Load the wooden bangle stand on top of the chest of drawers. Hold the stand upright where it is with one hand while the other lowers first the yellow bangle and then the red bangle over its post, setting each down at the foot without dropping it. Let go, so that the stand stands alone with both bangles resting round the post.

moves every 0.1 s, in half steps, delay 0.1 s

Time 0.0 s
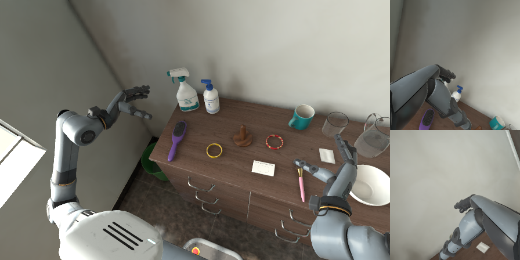C555 R559641319476533591590473534096t517487622i529606624m506607625r482607621e562656183 L435631371589542519519505402096t517513622i529394624m506393625r482393621e349678300

hold
Lm500502500
Lm500519499r501511502
Lm500544486r504542495
Li500501500m500555464r505563468
Lm500541457r504551450
Lr501524457
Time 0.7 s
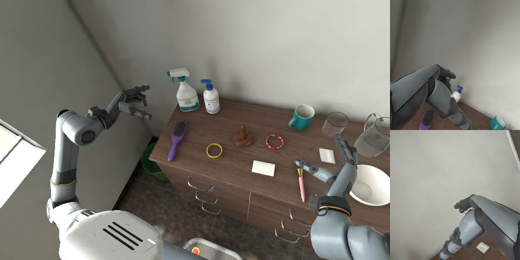C555 R559641319476533591590473534096t517487622i529606624m506607625r482607621e562656183 L435631371589542519519505402076t517513622i529395624m506446600r487449603e349678300

Lm500505487
Lm500502494r500501493
Lm500500495r500500495
Rm500498500 Lr500499496
Rm500481499r501490501
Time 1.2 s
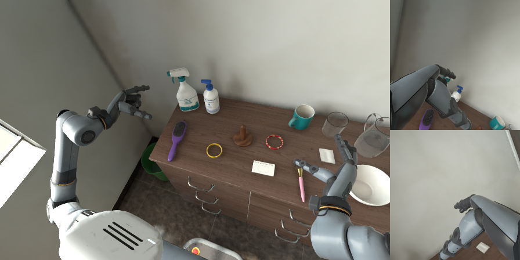C555 R559641319476533591590473534096t517487622i529606624m506607625r482607621e562656183 L435631371589542519519505402071t517513622i529395624m506456576r487461569e349678300

Rm500456486r504458495
Ri500499500m500445464r505437468
Rm500458457r504449448
Rm500482469r501477454
hold
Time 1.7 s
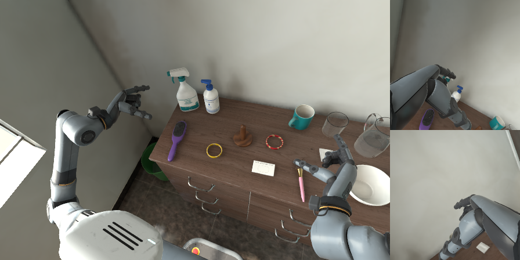C555 R559641319476533591590473534072t517487622i529605624m506546586r487541581e562656183 L435631371589542519519505402071t517513622i529395624m506456575r487460567e349678300

Rm500499494r500500492
Rm500500496
Rr500500499e499510503
Rm500500498e497528508
Re496538510
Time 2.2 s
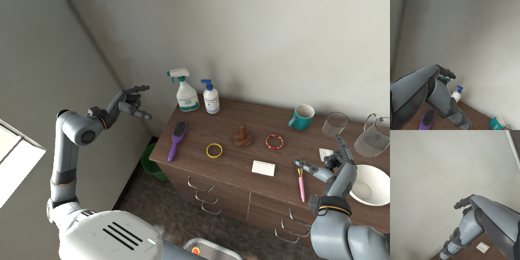C555 R559641319476533591590473534071t517487622i529605624m506544576r487540567e562657183 L435631371589542519519505402071t517513622i529395624m506456575r487460567e349678299

R490510508497498499500 L506510504499502503500
R470526523491492499500e523480519 L514526514499506507500
R452544537486488497500e540432529 L522540523499510509500
R439556546481486497500e552408544 L526548528498512512500
R430562550480484497500e555408566 L528552527499514513500
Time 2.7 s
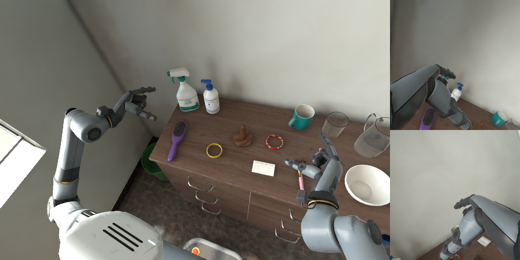C555 R552648324471540587588475541071t517487622i529605624m506544575r487540567e566655188 L439638374587547514513505401071t517513622i529395624m506456575r487460567e349678301

R430564550479482496500 L528550526499512513500
R440556544483484496500 L523544521497510510500
R459540532488490496500e520418572 L517530515499508507500
R471528520490494497500e513454553 L511522511500506504500
R477522518490494497500e515504542 L510518509500504504500
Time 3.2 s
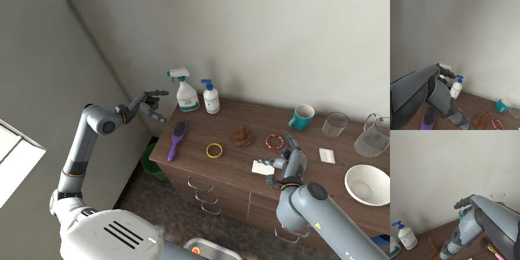C555 R536663336462553576581479555071t517487622i529605624m506544575r487540567e577631208 L445649380583555505503504400071t517513622i529395624m506456575r487460567e350677305

R475524519491494499500e517546541 L512518508500504504500
R464534528488490498500 L517526515499506507500
R446550541484486498500 L523540521498510512500
R432562551481482497500 L528548526498512512500
R427566553479482496500 L528552527498512512500
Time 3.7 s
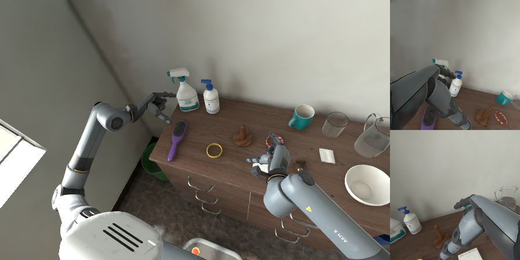C555 R525673343456562565575485564071t517487622i529605624m506544575r487540567e581646222 L449657383579561498496503400071t517513622i529395624m506456575r487460567e352676308

R429566553479482496500 L528550526498512512500
R430566550479482496500e481548596 L527548524499512513500e526506526
R432568549481484495500e475538592 L527548524499512513500
R433570549481484497500e467538584 L529550525498512512500
R436572550480484497500e461536580 L529550525498512512500
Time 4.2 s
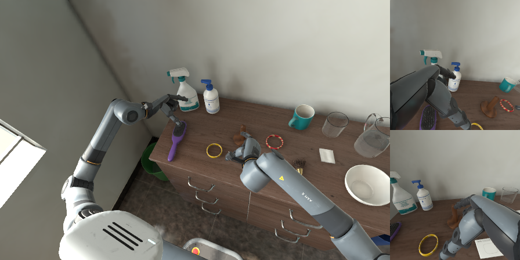C555 R506692357451575545563495578071t517487622i529605624m506544575r487540567e577664249 L456671390571570489484500401071t517513622i529395624m506456575r487460567e359677315

R438572549480484497500e456532578 L529550525498512512500
R443572545484486498500 L529550525498512512500
R449570540491492499500 L529550525499512513500
R457564532496498500500 L526546522501512513500
R469554524 L523538519499510509500
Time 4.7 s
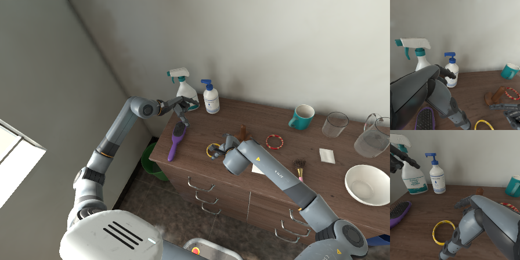C555 R489711368448581527552505585071t517487622i529605624m506544575r487540567e565672268 L464685397560577479473496404071t517513622i529395624m506456575r487460567e367678323

R480538515 L516526513500506506500
L509512505
R500504500
L499498498500500500500
hold
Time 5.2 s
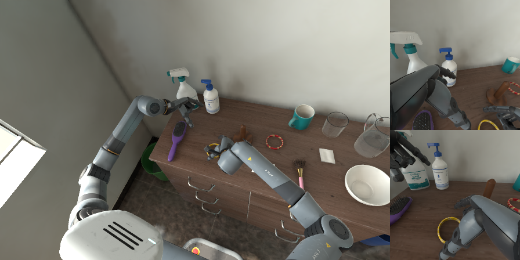C555 R486718371448581527553506585071t517487622i529605624m506544575r487540567e560676272 L467690399556579477469495405071t517513622i529395624m506456575r487460567e372678326

hold
R499514503t500505501i499490501
R498526501 L500500500
R498528501t500503501i499492501
R498520501t500506501i500493501
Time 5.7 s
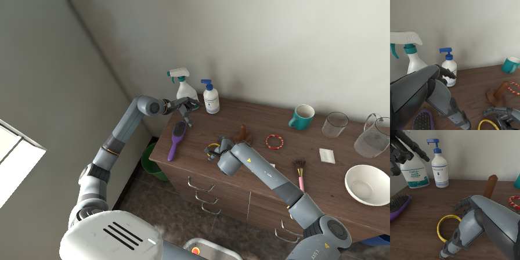C555 R485722371448581527553506585062t517492623i528596625m506544575r487540567e559677272 L467689399556579477469495405071t517513622i529395624m506456575r487460567e372678326

R498512501t500508500i500494500
R500506500t500506500
Rt500504500i500496500
Rt500506500i500494500
hold
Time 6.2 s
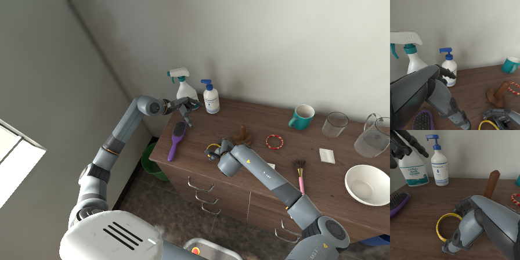C555 R485724371448581527553506585050t517499624i527588625m506544575r487540567e559678272 L467690399556579477469495405071t517513622i529395624m506456575r487460567e372678326

Rt500502500i500499500
Rt500504501i500495500r500500499
Rt500510501i499490500m500500497r500500497
R500496500t501514501i499486500
R500480500m500500497r500500497 L504502498
R503458501t501514500i499487499m500500497r500500497 L510506498
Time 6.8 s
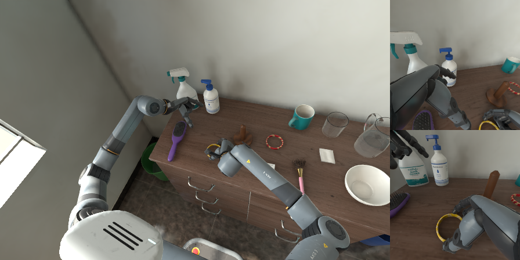C555 R485723371448581527553506584046t516502624i527585625m506544572r487540564e559678272 L467690399556579477469495405071t517513622i529395624m506456575r487460567e372678326

R510436503m500500497r500500497 L522512495
R519422505t502514500m500500497r500500497e518470501 L533518495
R529412508500498500500e522464500 L549526493
R537408511500496500500m500500497r500501497e524458501 L563534490
R546412514 L573542488
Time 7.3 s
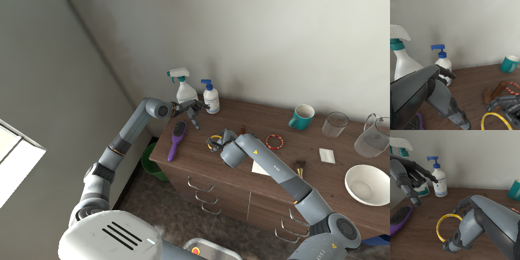C555 R490704372448581527553505585046t516502624i527585625m506544568r487540560e563671272 L476695398556579477469495405071t517513622i529395624m506456575r487460567e376679327

R559420517500496500500 L579548487
R573436520m500500497r500501498 L582554484e555524503
R583454523500498500500 L579558481
R585474524500498500500 L569562479
R578490522500496500500 L555558482
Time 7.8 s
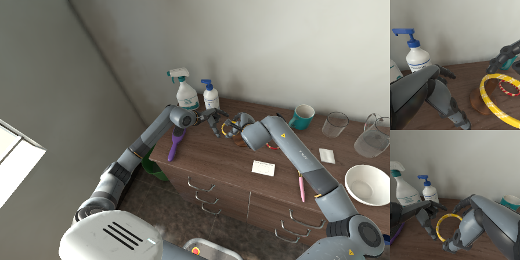C555 R508687377448581526551505586046t516502624i527585625m506544564r487542557e569661270 L497709393556579477469494405071t517513622i529395624m506456575r487460567e389684329

R563502518 L540546486
R549504515 L524530490
R527504508 L510516494
R510500503
hold
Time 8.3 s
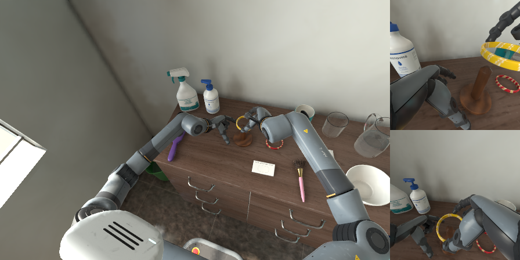C555 R521687381447581525549505587046t516502624i527585625m506544564r487542556e572660267 L504718391556579477469495405071t517513622i529395624m506456575r487460567e396688328

hold
R502502504 L516506491
R501506508 L533512485
R502508510 L540518482e529510497
R502506510 L536522483e528512495
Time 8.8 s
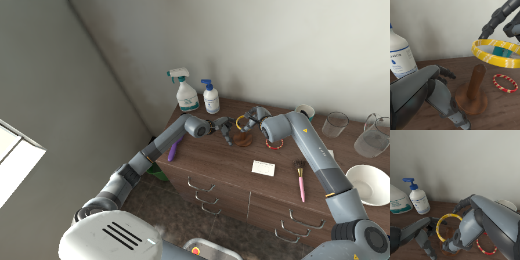C555 R522688382447581525549505587046t516502624i527585625m506544564r487542556e571660267 L509720389556579477469495405071t517513622i529395624m506456575r487460567e398688328

R501504508t503514500m500501500r500501500 L527520487e522508495
R501504508 L519514492
R500504506 L510508494
hold
hold
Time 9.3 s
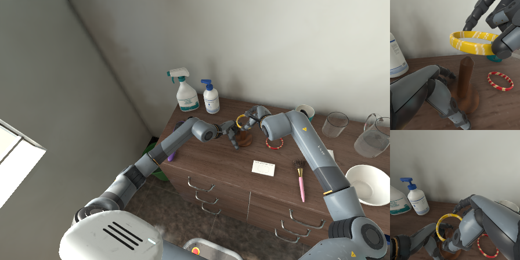C555 R522689384447581525549505587046t517502623i527585625m506545564r486543556e570660269 L514724386556579477469495405071t517513622i529395624m506456575r487460567e403690327

L498500501
Lt500497501i499508502
L500502500t500492502i499513502
L500502500t500488502i499515501
Lt500490501i500505500
Lt500498501i500499500
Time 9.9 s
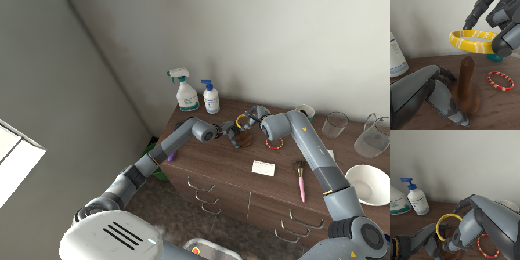C555 R522689384447581525549505587046t517502623i527585625m506545564r486543556e570660269 L514724386556579477469495405058t517506623i528407625m506456575r487460567e403690327

Lt501494502i500505501m500500498r500500498
Lt500489502i499512501m500500497r500500497
Lt501487502i499514501m500500497r500500497
Lt501487502i499514501m500500497r500500497
R499504498 Lm500500497r500500497
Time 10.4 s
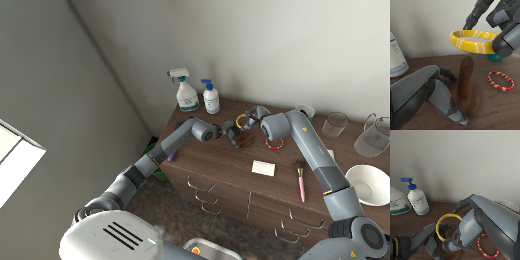C555 R522689384447581525549505587046t517502623i527585625m506545564r486543556e570661269 L514724386556579477469495405057t516505624i528406625m506456572r487460564e403690327

R499524498 Lm500500497r500500497
R499548498 Lm500500497r500500497
R499572498
R499584498e487542490 Lm500500497r500499497
R500584500501500502500e485542491
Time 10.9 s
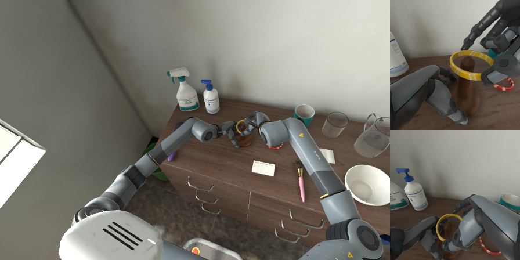C555 R522701384447581525549505587046t517502623i527585625m506545564r486543556e569664268 L514724386556579477469495405057t516505624i528407625m506456568r487460560e403690327

R500578500 Lm500500497r500499498
R502566499
R499554498 Lm500499498r500499499
R499538498
R500526500
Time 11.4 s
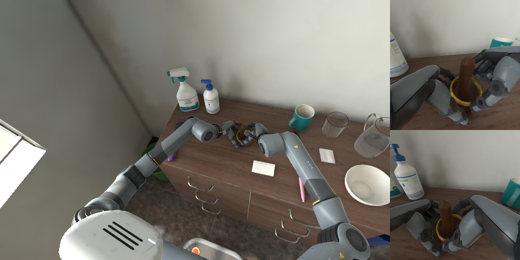C555 R522719384447581525549506587046t517502623i527585625m506545564r486543556e566672267 L514724386556579477469495405057t516505624i528407625m506455564r487458557e403690327

R500512500
hold
hold
Rt500507501i499493500
R500502500500502500500t499500500i500499500
R500500500500504500500t500499500i500501500
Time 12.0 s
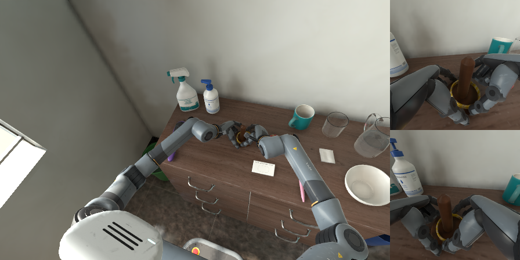C555 R522721384447581525549505587047t517502624i527585625m506545564r486543556e565674266 L514724386556579477469495405057t516505624i528407625m506455563r487458557e403690327

Rt500499500i500502500
R500500500499504498500t500498500i500502500
Rt500498500i500503500
R497498499500502500500t500493500i501510500m500499504r500499504
R501498497500502500500t500488499i501514500m500500506r500498506
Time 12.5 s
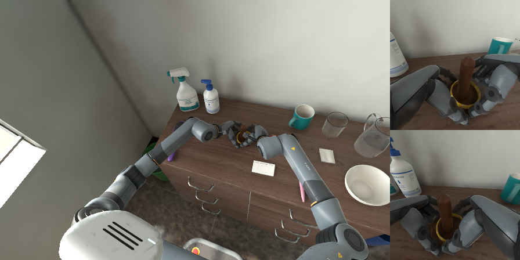C555 R522721384448581527552505585052t517498623i527589625m506545564r486543557e565674267 L514724386556579477469495405057t516505624i528407625m506455563r487458557e403690327

R509486496i501514498m500500506r500497507
R519474492m500500506r500499506
R534470484m500499505
R555474476501502502500m500499504
R576484474501508502500r500500501
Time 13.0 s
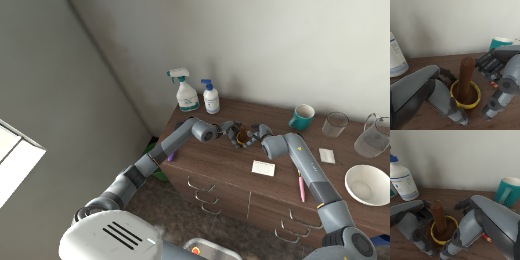C555 R527716381448581527553505585069t517487622i529601625m506544573r487541565e568671264 L514724386556579477469495405057t516505624i528407625m506455563r487458557e403690327

R586496478501514502500m500500501
R586510483501514502500
R578516486501512502500r500500501
R565516489501512502500 Lt503487502i499514501r500499499
R549512493501510502500
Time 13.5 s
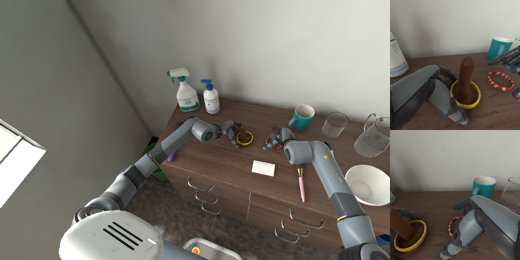C555 R549717376450580534562505578069t517487622i529601625m506544575r487541567e573668254 L514724386556579477469495405057t516505624i528407625m506455563r486458557e403690327

R529508497
L500500500
hold
hold
hold
R499514498t500509502i500501500
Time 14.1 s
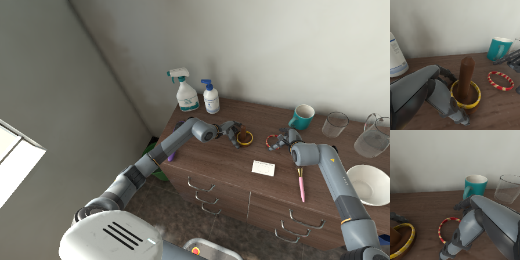C555 R554718376451580535564506576069t517487622i529601625m506544575r487541567e574668252 L514724386556579477469495405057t517505624i528407625m506455563r486457556e403690327

R499526498t500511502i500497500
R499528498t500510501
R502520499t500506500i500496500
R499512498t500505500i500496500
R499506498t500506500i500496500 Lt501487502
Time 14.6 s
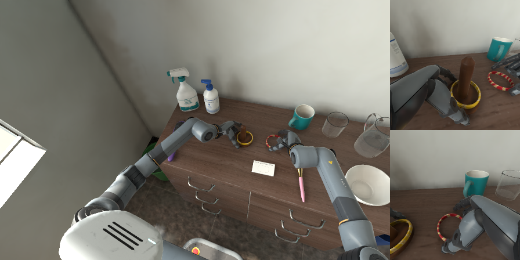C555 R554723376451580535564506576055t517499623i528598625m506544575r487541567e573670252 L514724386556579477469495405057t517505624i528407625m506455563r486457556e403690327

Rt500507500i500496500
Rt500506500i500496500
Rt500506500i500496500
Rt500502500i500499500
Rt500507500i500495500m500500499r500500498
Rt500512500i499489501m500500497r500500497
R500496500t500514500i499487501
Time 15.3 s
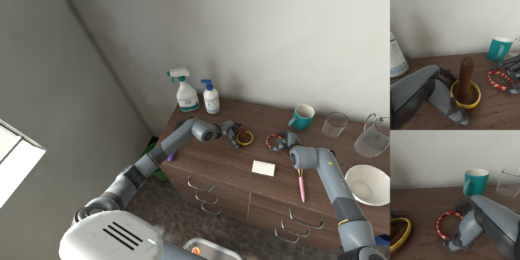C555 R554724375451580535564506576046t517506623i528592625m506544574r487541567e573671252 L514724386556579477469495405057t517505624i528407625m506455563r486457556e403690327

R498476501t501515500i499486501m500500497r500500497
R496452502i499486500m500500497r500500497e507488497
R489428505500498500500m500500497r500500497
R478414505499494498500m500500497r500500497
R467404509500490500500
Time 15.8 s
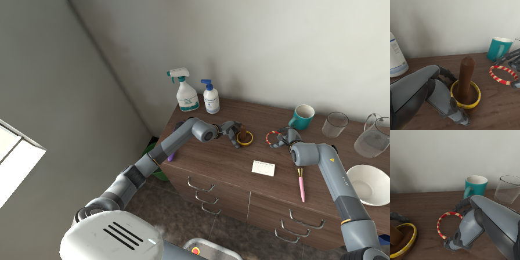C555 R553715376451580535564506577044t516507624i528591625m506544569r487541562e574668252 L514724386556579477469495405057t517505624i528407625m506455563r486457556e403690327

R454406510500488500500t503514499m500500497r500501497
R437414515500486500500
R423428518500486500500m500500497r500501498
R415454519498488501500
R416476521500490500500m500501498r500501499
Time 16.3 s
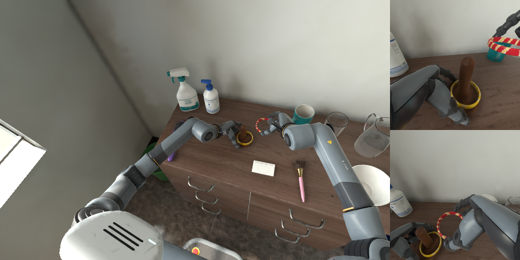C555 R539692379448580530555505583044t516507623i528591625m506544566r487542558e575660258 L514724386556579477469495405057t517505624i528407625m506455563r486457556e403690327

R427492517500490500500
R442500513500492500500
R468502506
hold
hold
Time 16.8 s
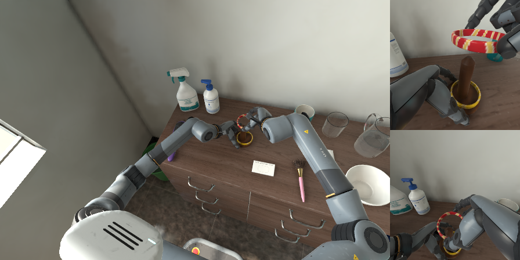C555 R522689383446580526549505587044t517507623i528591625m506545564r486543557e571660267 L514724386556579477469495405057t517505624i528407625m506455563r486457556e403690327

hold
R498522501
R496548500
R497570499
R500578500e488536492
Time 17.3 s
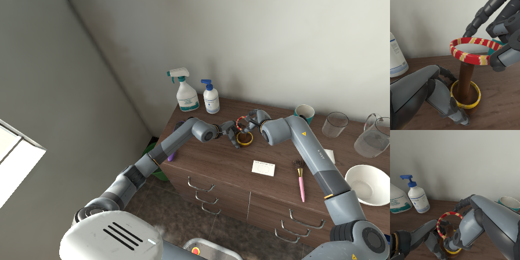C555 R521694383446580526549505587044t517507623i528591625m506545564r486543557e571662267 L514724386556579477469495405057t517505624i528407625m506455563r486457556e403690327

R502578499e486538493
R500570500
R500560500
R499550498
R499536498
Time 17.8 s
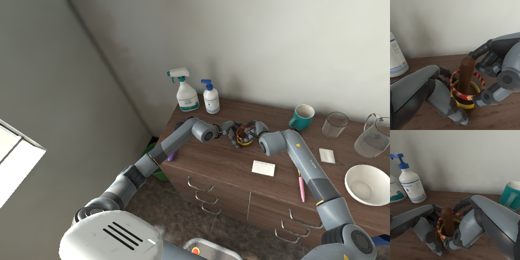C555 R521713383445580526549506587044t517507623i528591625m506545564r486543557e568671266 L514724386556579477469495405057t517505624i528407625m506455563r486457556e403690327

R500524500
R500512500
hold
hold
hold
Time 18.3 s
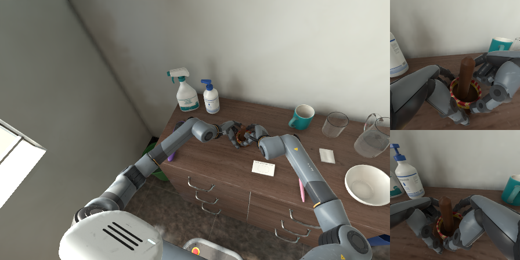C555 R521719383445580526549505587044t517507623i528591625m506545564r486543557e567673265 L514724386556579477469495405057t517505624i528407625m506455563r486457556e403690327

Rt501507500i499493500
R500502500500502500500t499500500i500499500
Rt500499500i500501500
R500502500500504500500t500499500i500501500
Rt500498500i500502500
Rt500497500i500503500
Rt500488500i501508500m500499504r500499504
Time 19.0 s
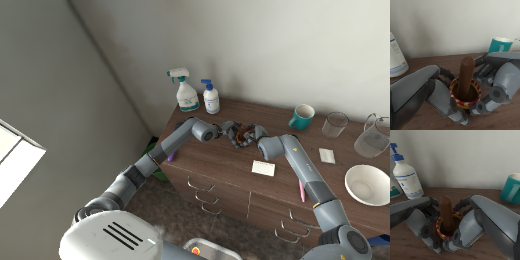C555 R521719383446580527551505586048t517505623i528594625m506545564r486543557e567673265 L514724386556579477469495405057t517505624i528407625m506455563r486457556e403690327

Rt500484499i501511499m500499507r500498506
R502496499t500486499m500499507r500498507 Lt501490501i499511501
R509486494m500500506r500499505 Lt500496501i499504501
R518474491m500500504r500500504 Lt500501500i500499500
R536466481m500500503 Lt500501500i500499500
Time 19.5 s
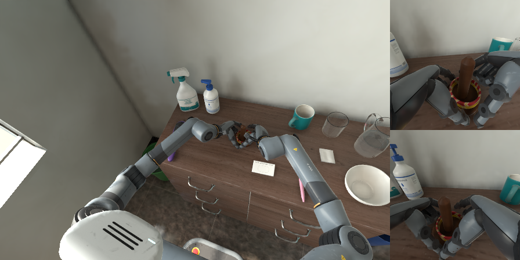C555 R522718382446580527551505586070t517488622i529605624m506543571r487540564e567672265 L514724386557579477469495405058t517505624i528407625m506455563r486457556e403690327

R553462470 Lt500501500i500498500
R560456456 Lt500502500i500498500
R560448446 Lt500504499i500495500m500500501r500501501
R552442438 Lt501505499i501492499m500501505r500501505
R545438434 L498498501i501493499m500500506r500501505
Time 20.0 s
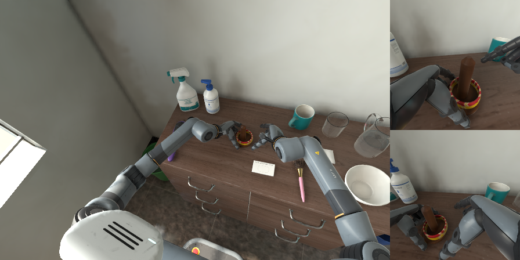C555 R535707373446580528551505586071t517487622i529605624m506543574r487541566e575665253 L514724386556579477469495405064t516509623i528402626m506455564r486457556e403690327

R539440437498498501500m500500501 L491486504m500500506r500501505
R537444442 L481474508i500498499m500500506r500501505
R530454451 L463466515t500501500m500501505r500501505
R523464461 L444462521r500501504
R513478478 L427454517m500500502e445492498
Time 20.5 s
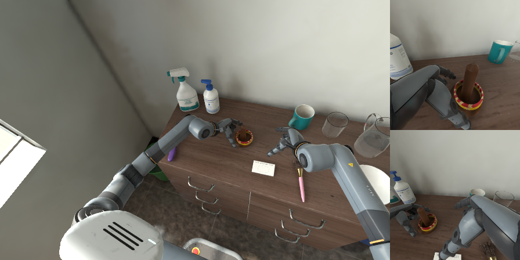C555 R546692357446580527551505586071t517487622i529605624m506543575r487541566e581653236 L510720388556579477469495405071t517513622i529395624m506456573r487459564e399688328

L420448504m500500501e436492491
L420440494e433488488
R500500500 L421438487
L428440482
L434444481
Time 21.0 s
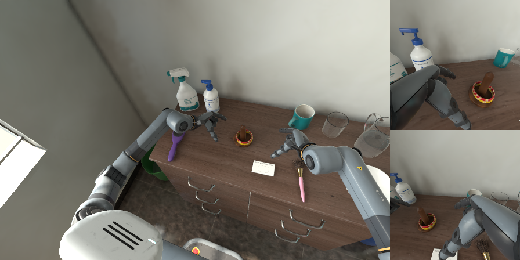C555 R548689354446580527551506586071t517487622i529605624m506543575r487541566e582651233 L489705389556579478469495405071t517513622i529395624m506456575r487460567e382685326

L445452486
L455462490
L474478495
hold
hold
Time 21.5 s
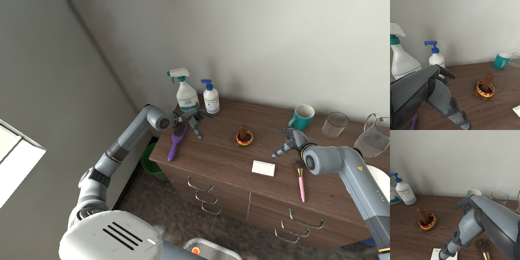C555 R548689354446580527551506586071t517487622i529605624m506543575r487541566e581651233 L476694385556579477469495405071t517513622i529395624m506456575r487460567e371681323

hold
L499500498
hold
hold
hold
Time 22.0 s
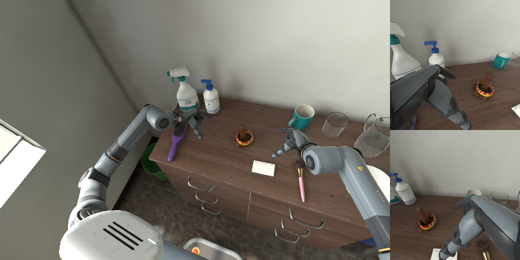C555 R548689354446580527551506586071t517487622i529605624m506543575r487541566e581651233 L476694385556579477469495405071t517513622i529395624m506456575r487460567e371681323

hold
hold
hold
hold
hold
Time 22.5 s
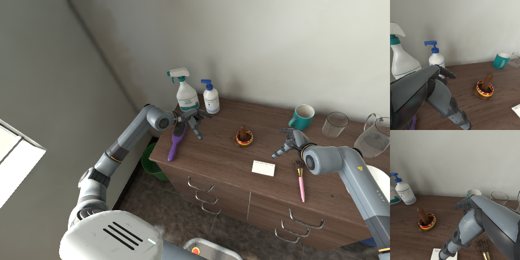C555 R548689354446580527551506586071t517487622i529605624m506543575r487541566e581651233 L476694385556579477469495405071t517513622i529395624m506456575r487460567e371681323

hold
hold
hold
hold
hold
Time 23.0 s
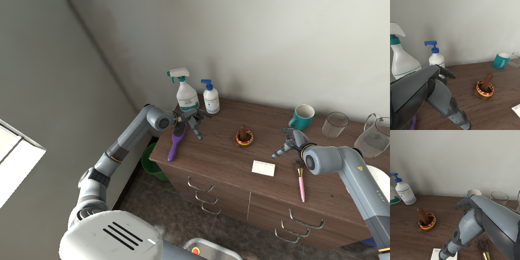C555 R548689354446580527551506586071t517487622i529605624m506543575r487541566e582651233 L476694385556579477469495405071t517513622i529395624m506456575r487460567e371681323

done
